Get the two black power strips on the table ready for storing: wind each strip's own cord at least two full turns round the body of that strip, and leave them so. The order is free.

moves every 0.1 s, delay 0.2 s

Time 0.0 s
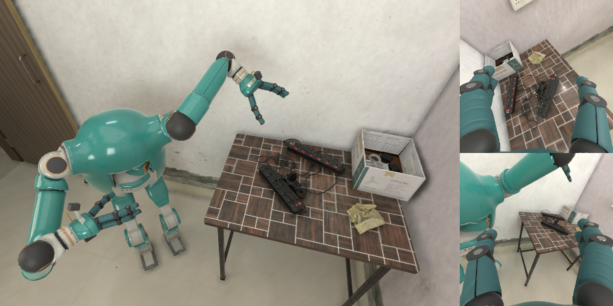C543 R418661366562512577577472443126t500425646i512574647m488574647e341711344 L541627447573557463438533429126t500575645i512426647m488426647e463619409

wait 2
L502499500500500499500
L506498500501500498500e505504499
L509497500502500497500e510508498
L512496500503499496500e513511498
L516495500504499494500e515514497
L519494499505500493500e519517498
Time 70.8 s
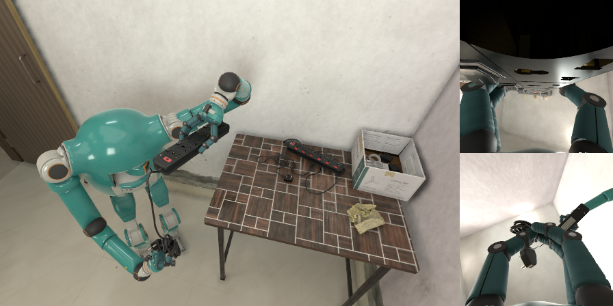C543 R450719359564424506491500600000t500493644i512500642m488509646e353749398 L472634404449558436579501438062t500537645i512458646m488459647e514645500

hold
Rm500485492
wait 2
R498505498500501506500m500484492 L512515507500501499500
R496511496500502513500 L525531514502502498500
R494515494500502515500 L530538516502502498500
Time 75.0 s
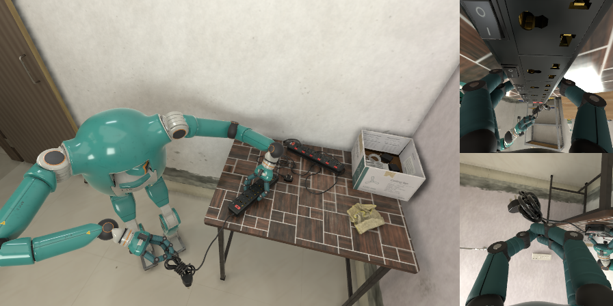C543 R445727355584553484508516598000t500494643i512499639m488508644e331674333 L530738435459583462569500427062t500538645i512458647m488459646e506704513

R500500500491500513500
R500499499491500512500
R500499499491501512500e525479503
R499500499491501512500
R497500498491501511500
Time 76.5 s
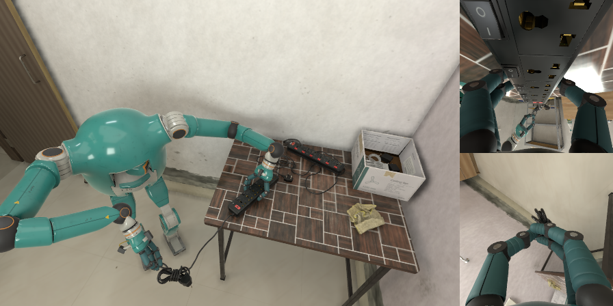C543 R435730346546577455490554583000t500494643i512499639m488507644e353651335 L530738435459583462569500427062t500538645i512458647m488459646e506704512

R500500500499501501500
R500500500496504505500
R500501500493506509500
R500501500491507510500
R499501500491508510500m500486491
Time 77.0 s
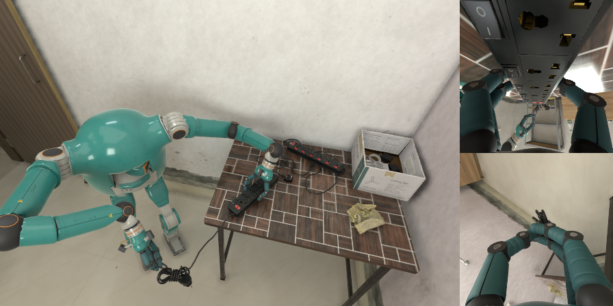C543 R434730346540577451490557582000t500494643i512499639m488507643e356650336 L530738435459583462569500427062t500538645i512458647m488459646e506704513

R499500500492507510500
R499500499492506510500m500486491
R498501498493506509500m500485491
R497502497494506508500
R496502496494505507500
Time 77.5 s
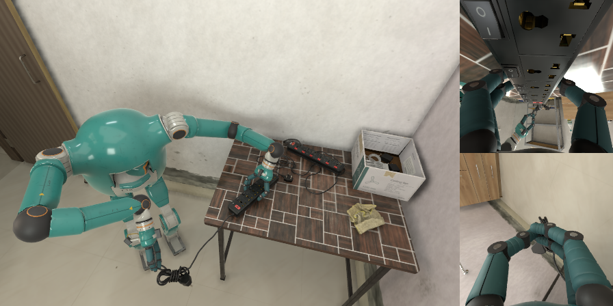C543 R433731345519574436488567574000t500494643i512499639m488506643e372649341 L530738435459583462569500427062t500538645i512458647m488459646e506704512

R495502496495504506500
R494502494497503503500
R493502493
R495502495
R498501498
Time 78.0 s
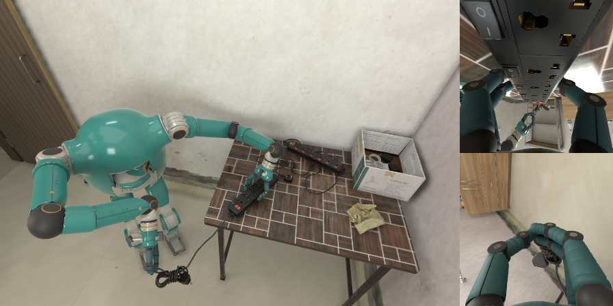C543 R431732343507570429486571569000t500494643i512499639m488506642e379650344 L530738435459583462569500427062t500538645i512458647m488459646e506704512

Rm500485491
hold
hold
R496501495
R491502491500500501500
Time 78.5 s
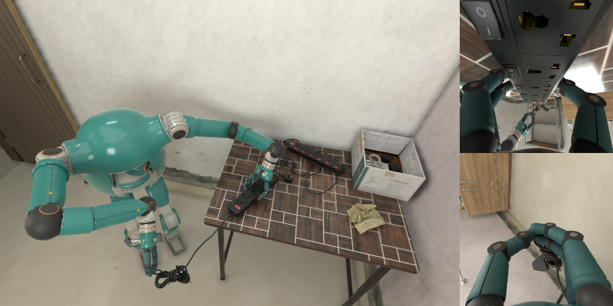C543 R430732342507570429486571569000t500494643i512499639m488506642e377650343 L530738435459583462569500427062t500538645i512458647m488459646e506704512

R489503489
R489503489
R489503489500501500500
R490503489
R493502492
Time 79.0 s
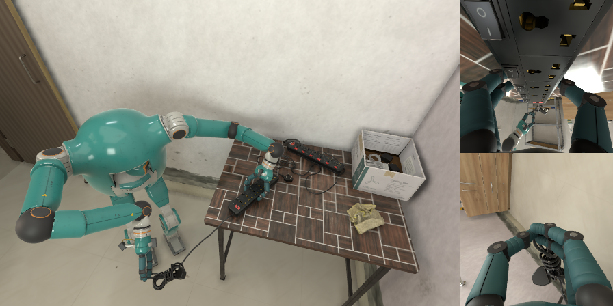C543 R425733337507571430486571569000t500494643i512499639m488505642e373650341 L530738435459583462568500427062t500538645i512458647m488459646e506704512

Re500497501
hold
hold
hold
hold
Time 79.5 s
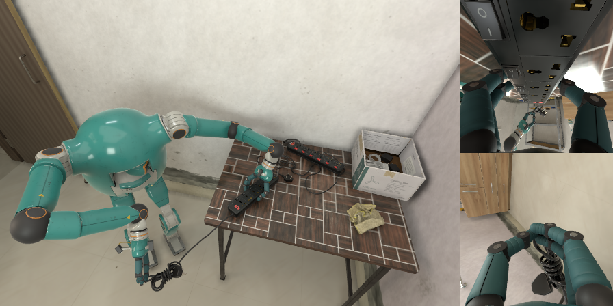C543 R423734335507571430486570570000t500494643i512499639m488505642e370649340 L529738434459583462568500427062t500538645i512458647m488459646e506704512

R496501496498503503500
R493502493495506505500
R492502492494507506500 Lt500470492i500518497m500532493
R492502492495506506500m500485491
R492502492495506505500
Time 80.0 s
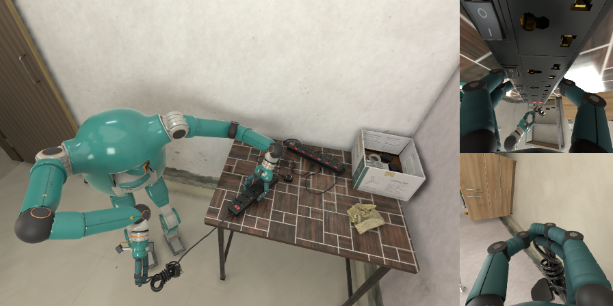C543 R422734334500568427486573567000t500494643i512499639m488505642e372650341 L529738434459583462568500427062t500538645i512458646m488460646e506704512

R492502491494507505500
R492501491494507506500
R492501492495506506500
R494501494496504503500
hold
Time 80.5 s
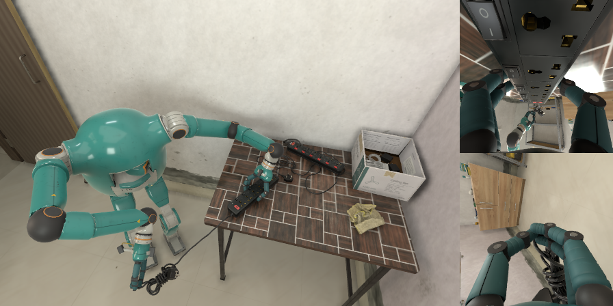C543 R418735331486561422485577562000t500494643i512499639m488505641e378653343 L529738434459583462568500427062t500538645i512459646m488460646e506704512

hold
hold
R498500498500501501500
R497500497
R493500493
R489500489499501501500
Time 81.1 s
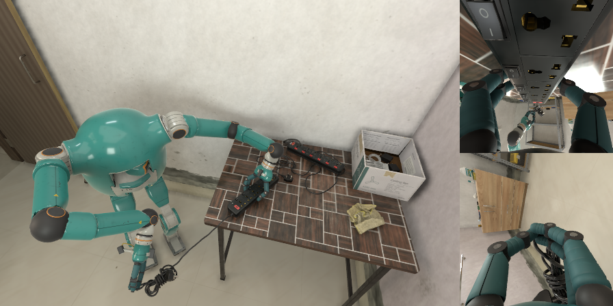C543 R417735330484559421485578561000t500494643i512499639m488505641e379654343 L529738434459583462568500427062t500538645i512459646m488460646e506704512

R488500488
R487500487
R487500487
R488500487
R488499488
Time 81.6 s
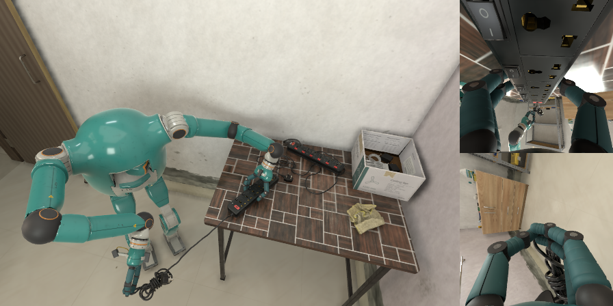C543 R413735326483558421485578561000t500494643i512499639m488505641e374653341 L529738434459583462568500427062t500538645i512459646m488460646e506704512

R489499489
R492500492
hold
hold
hold
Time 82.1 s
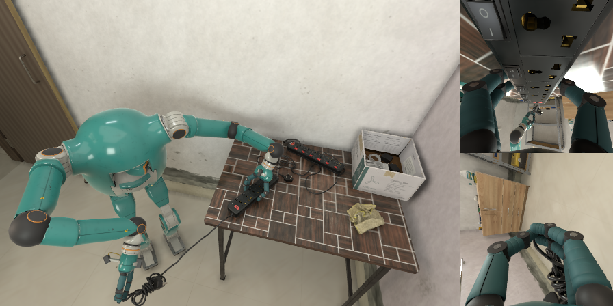C543 R408734321483559421485578561000t500494643i512499639m488505641e369651339 L529738434459583462568500427062t500538645i512459646m488460646e506704512

hold
R494500494
R489500489
R487500487
R488500488
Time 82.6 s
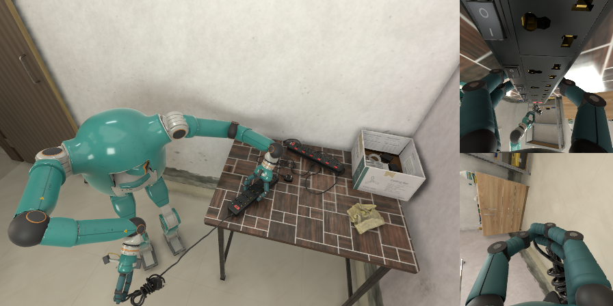C543 R407734321483558421485578561000t500494643i512499639m488505641e368651339 L529738434459583462568500427062t500538645i512459646m488460646e506704512

R488500487
R487500487e489494498
R487500487m500485491e489494498
R488500487
R488500488
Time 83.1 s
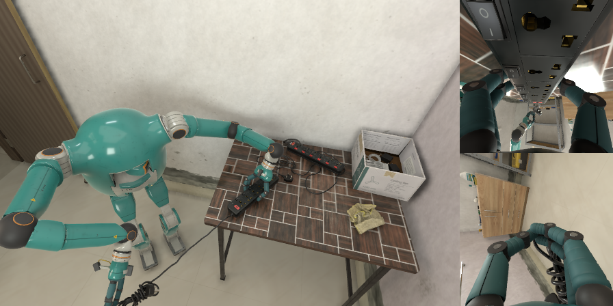C543 R401735315483559421485578561000t500494643i512499639m488505641e361650337 L529738434459583462568500427062t500538645i512459646m488460646e506704512

R488500489499500500500
R488500488
R489500488
R492500492
hold
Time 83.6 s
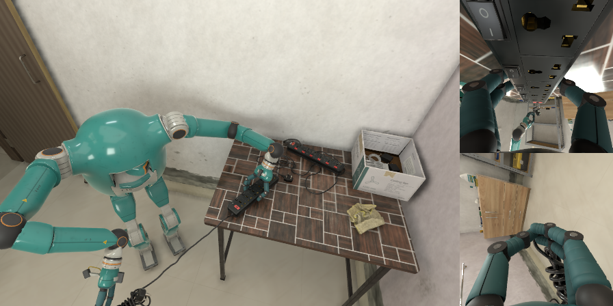C543 R395734309484558420485578560000t500494643i512499639m488505641e355648336 L529738434459583462568500427062t500538645i512459646m488460646e506704512

hold
hold
hold
hold
R498501498
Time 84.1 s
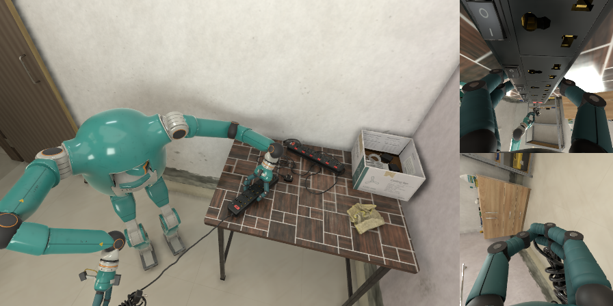C543 R393734308484558420485578560000t500494643i512499639m488505641e353648336 L529738434459583462568500427062t500538645i512459646m488460646e506704512

hold
hold
hold
hold
R495500495
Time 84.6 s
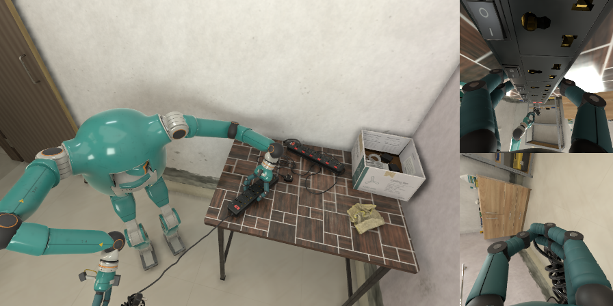C543 R393735307484558420485578560000t500494643i512499639m488505641e353648336 L529738434459583462568500427062t500538645i512459646m488460646e506704512

R491500491
R489500489
R488500489500501500500
R489500489
R489500488e484501498
